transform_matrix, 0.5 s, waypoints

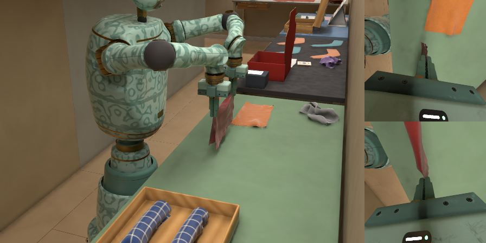R 429 -142 972, 1 0 -100, 100 0 1, 2. L 434 125 969, 0 0 -100, 100 -2 0, 3. Base. Camera 805 -1503 1512, -32 87 -38, 94 34 0
right matrix: 0.001 1.000 0.008 0.429 1.000 -0.001 0.001 -0.142 0.001 0.008 -1.000 0.972; gripper: 0.002
left matrix: 0.023 1.000 0.003 0.434 1.000 -0.023 0.003 0.125 0.003 0.003 -1.000 0.969; gripper: 0.003
base: 0.000 0.000 0.000

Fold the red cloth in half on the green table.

right matrix: -0.008 1.000 0.000 0.395 1.000 0.008 0.004 -0.142 0.004 0.000 -1.000 0.965
left matrix: 0.022 1.000 -0.001 0.401 1.000 -0.022 0.003 0.126 0.003 -0.001 -1.000 0.963; gripper: 0.001
